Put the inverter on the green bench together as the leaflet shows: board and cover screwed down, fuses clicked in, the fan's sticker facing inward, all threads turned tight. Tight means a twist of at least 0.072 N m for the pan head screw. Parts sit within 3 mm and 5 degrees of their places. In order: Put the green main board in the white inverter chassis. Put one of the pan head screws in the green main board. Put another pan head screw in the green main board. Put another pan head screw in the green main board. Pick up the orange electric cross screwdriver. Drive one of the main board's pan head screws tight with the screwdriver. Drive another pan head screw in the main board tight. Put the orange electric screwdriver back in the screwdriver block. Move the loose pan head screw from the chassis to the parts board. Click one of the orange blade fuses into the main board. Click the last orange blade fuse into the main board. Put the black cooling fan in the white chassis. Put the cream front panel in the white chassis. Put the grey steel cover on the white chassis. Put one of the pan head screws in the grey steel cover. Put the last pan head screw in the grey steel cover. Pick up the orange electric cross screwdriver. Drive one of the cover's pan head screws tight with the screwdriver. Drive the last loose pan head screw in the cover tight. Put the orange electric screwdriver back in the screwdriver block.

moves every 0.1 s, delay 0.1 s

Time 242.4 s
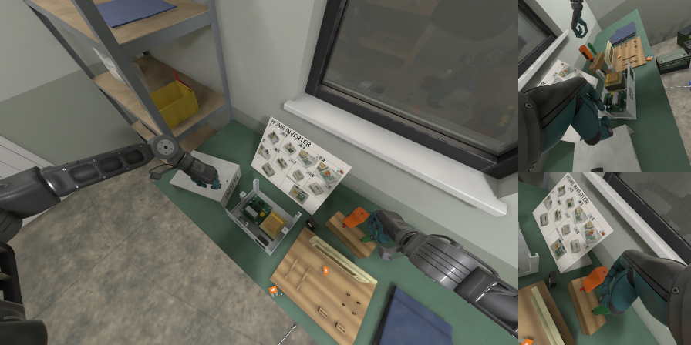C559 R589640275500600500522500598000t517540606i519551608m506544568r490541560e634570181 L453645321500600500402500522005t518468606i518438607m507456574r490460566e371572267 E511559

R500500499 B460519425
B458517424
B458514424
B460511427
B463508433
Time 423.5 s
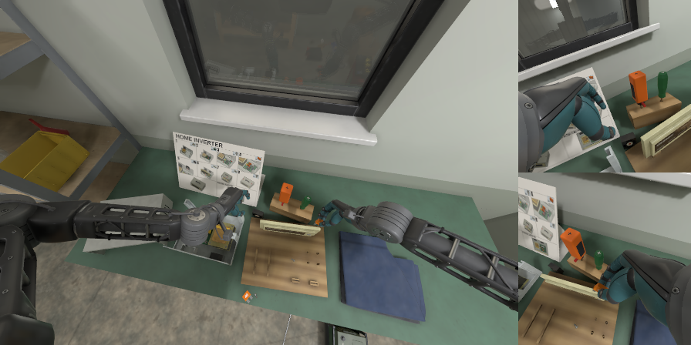C558 R555649293457587477515532593004t515538624i523557625m507557625r490543556e632575217 L484651311534593512470522407026t515482624i515425626m507457574r490459566e374584271 E511559

R495490503509486492500 L456496523497509515500
R495490502509485492500 L456496522497508515500e489480487
R495490502508485493500 L458496522497508515500e491482490
R496490502508486493500 L465496519497507513500
R495490502509486492500 L474498513497505510500
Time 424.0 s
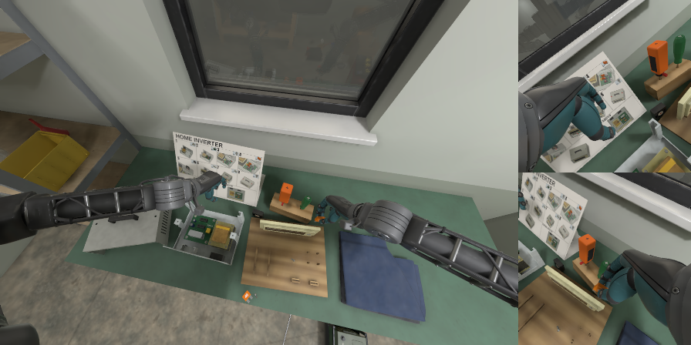C558 R553644295475595482492517598004t515538624i523557625m507557625r490543556e632573218 L460648322509600502453507412026t515482624i515425626m507457574r490459566e366572263 E511559

R495491502509485492500e498493505 L485499506
R495491502508485492500 L494500502500501502500
R494492502508485493500
R494494502508486493500
R495495503507485495500
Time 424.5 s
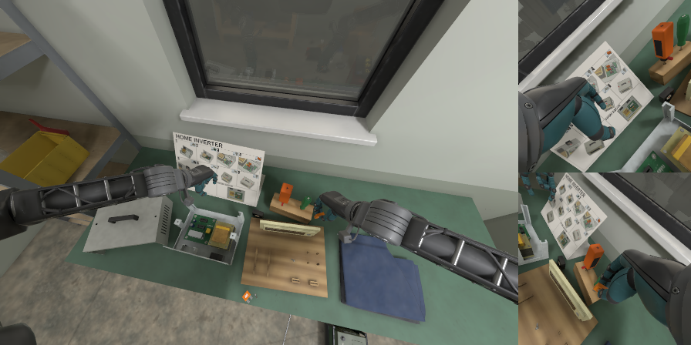C558 R551640296493600493467504594004t515538624i523557625m507557625r490543556e631571220 L452648326500600500448500414026t515482624i515425626m507457574r490459566e365570262 E511559

R495496503504483497500
R497498503502482499500
R497498503501482500500
R497499503500482500500
R497499503500481500500
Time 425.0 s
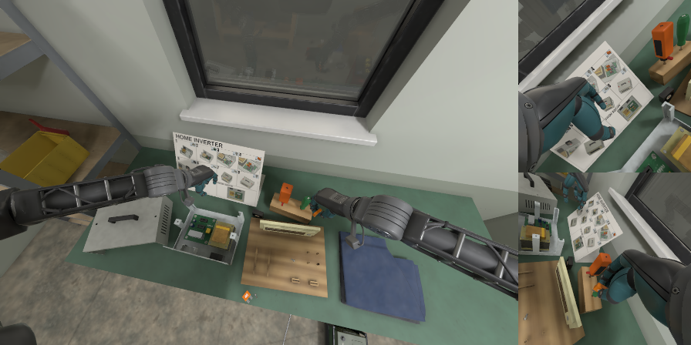C558 R549638298499600500440500580004t515538624i523557625m507557625r490543556e631569221 L452648326500600500448500414026t515482624i515425626m507457574r490459566e365570262 E511559

R497499503500481501500e498496508
R497499503500482501500
R497499503500482500500
R496499503500481500500
R496500503500481501500
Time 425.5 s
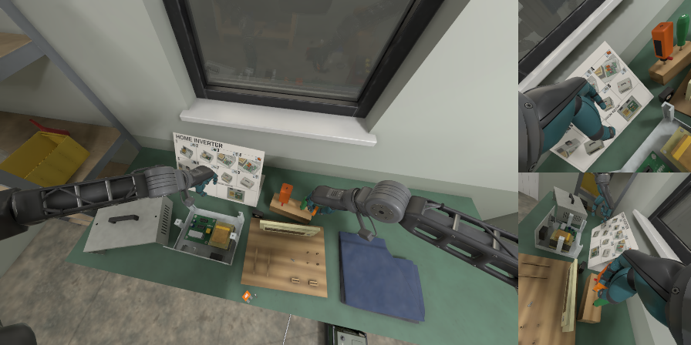C558 R547638300499600500417500555004t515538624i523557625m507557625r490543556e629569225 L452648326500600500448500414026t515482624i515425626m507457574r490459566e365570262 E511559

R496500503500481501500
R496500503500481500500
R496500504501481500500
R496500504501481501500e491503516
R496500503500481501500
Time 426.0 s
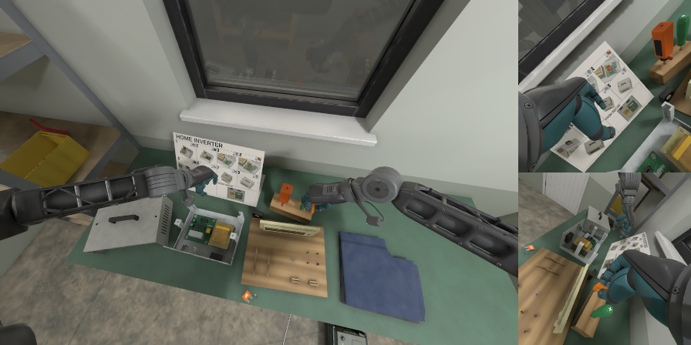C558 R545638301498600500403499523004t515538624i523557625m507557625r490543556e626572232 L452648326500600500448500414026t515482624i515425626m507457574r490459566e365570262 E511559

R496499504500482500500
R496500504500482500500
R496501503500481500500
R497500503500481500500
R497500504500482500500
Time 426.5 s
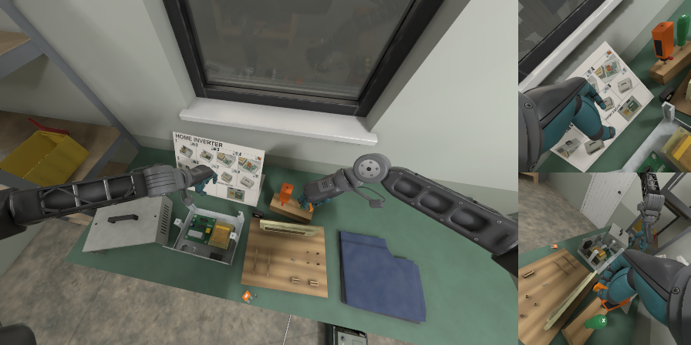C559 R545636300498600499401498489004t515538624i523557625m507557625r490543556e623572237 L454646322500600500448500414026t515482624i515425626m507457574r490459566e367569258 E511559

R496500504500482500500e486500517
R496500503500485500500
R498500502500489500500
R500501501500494500500
hold
